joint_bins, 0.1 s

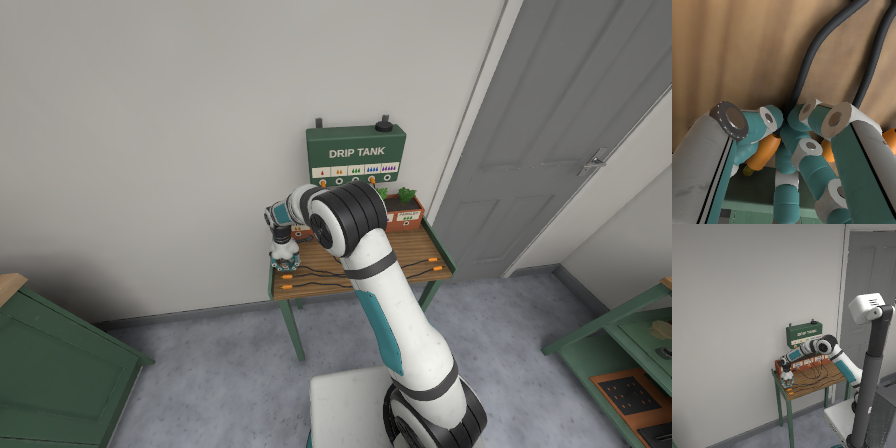R joints -28 39 91 4 52 -115, 566 290 17, -5 4 -100, -77 63 6, 7, tips 0 -15 148, 16 -4 148, 4 3 149, -6 13 148, -26 -10 147. Torso joints 580. Base. Camera 23 176 732, 72 -10 -68, -14 -99 0

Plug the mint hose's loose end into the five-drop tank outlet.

128 126 129 128 129 128 0 128 133 127 123 129 126 128 127 126 131 124 126 131 129 127 128 128 128 128
